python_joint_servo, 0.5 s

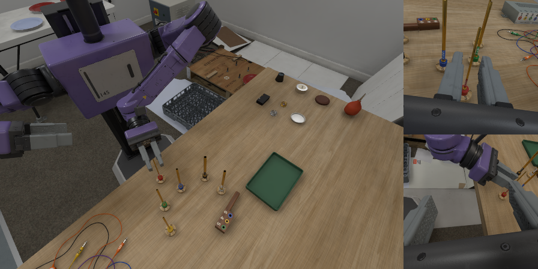R joints 141 97 65 128 122 83 -98, 362 -222 193, 11 88 -47, 90 11 41, 94. L joints 123 8 60 121 1 96 96, 509 -68 82, 96 -17 -24, -18 -98 0, 23. Torso joints 616. Camera 808 -123 572, -49 37 -79, 60 80 0
right.servo_j([2.454, 1.693, 1.139, 2.237, 2.135, 1.444, -1.719])
right.gripper.move(0.094)
left.servo_j([2.141, 0.148, 1.053, 2.120, 0.011, 1.678, 1.671])
left.gripper.move(0.023)
torso.move(0.616)

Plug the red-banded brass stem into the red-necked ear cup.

right.servo_j([2.455, 1.694, 1.140, 2.238, 2.135, 1.444, -1.718])
left.servo_j([2.234, 0.178, 1.123, 2.250, 0.075, 1.767, 1.638])
left.gripper.move(0.044)
